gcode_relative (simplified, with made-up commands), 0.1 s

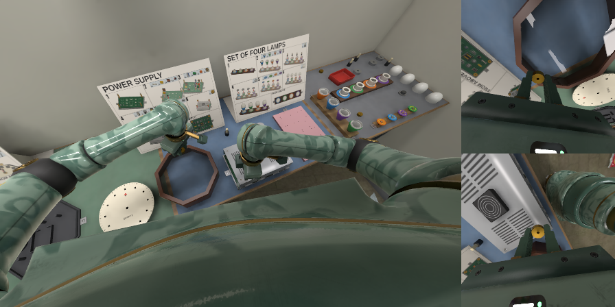R 277 -112 110, 0 0 -100, -99 12 0, 24. L 414 113 112, 10 15 -98, -79 62 1, 24. Base. Camera 101 -14 629, 44 -9 -89, -21 -98 0

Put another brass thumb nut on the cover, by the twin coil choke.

T1 G91 G1 X0.0 Y0.0 Z0.0 A0.0 B0.0 C0.0 S13.1
T2 G91 G1 X0.0 Y0.0 Z0.0 A0.0 B0.0 C0.0 S12.5
M100 (base) -0.5 -25.1 1.1
